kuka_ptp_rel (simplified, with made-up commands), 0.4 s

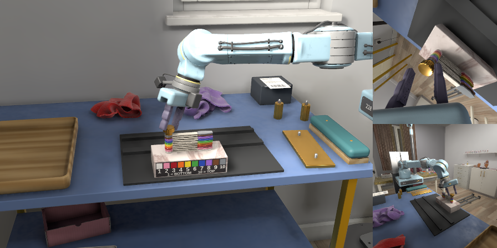R joints -25 85 -79 40 -63 -84 51, 830 123 124, 33 16 -93, -63 -69 -35, 38. Torso joints 548. Camera 960 1059 547, -16 -90 -41, -99 17 1

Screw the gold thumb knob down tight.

PTP_REL {A1 3.38, A2 1.43, A3 -3.12, A4 -4.62, A5 7.50, A6 -1.50, A7 -41.19}
